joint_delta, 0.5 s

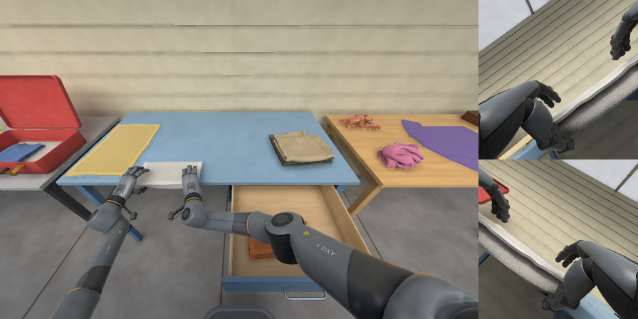R joints 55 -9 -96 37 -43 -59 130, 622 233 834, 76 19 -62, 60 15 78, 73, tips 17 2 124, 28 91 125, 6 91 125, -17 91 121. L joints 0 27 6 68 -27 28 52, 620 449 833, 79 -11 -60, -60 7 -80, 73, tips 17 -2 124, 28 -91 125, 6 -92 125, -17 -92 121. Torso joints 657. Base. Head 0 43. Camera 133 1 1417, 73 0 -68, 0 -100 0

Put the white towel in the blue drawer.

R527537491582558476460483t500508500i500490500m500490500r500493500 L486522490538491468532481t500491500i498512500m500510500r500509500 B500500500
